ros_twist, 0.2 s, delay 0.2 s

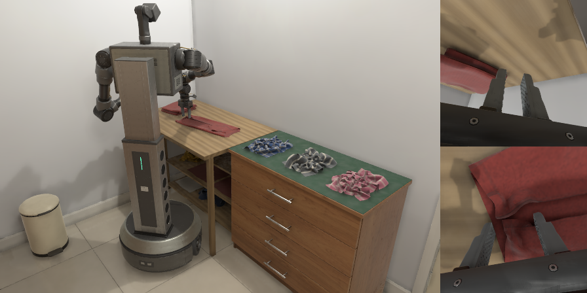R 527 -56 816, 3 -1 -100, -46 -89 0, 54. L 479 204 897, 59 1 -81, -1 100 0, 22. Base. Camera -1811 -829 1670, 89 20 -41, 21 -98 -2

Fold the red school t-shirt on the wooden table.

right_twist: {linear: {x: -0.003, y: 0.001, z: -0.027}, angular: {x: 0.00, y: 0.00, z: 0.00}}
right_gripper: {position: 0.054}
left_twist: {linear: {x: 0.000, y: 0.000, z: 0.000}, angular: {x: 0.00, y: 0.00, z: 0.00}}
left_gripper: {position: 0.022}
cmd_vel: {linear: {x: 0.000, y: 0.000}, angular: {z: 0.00}}
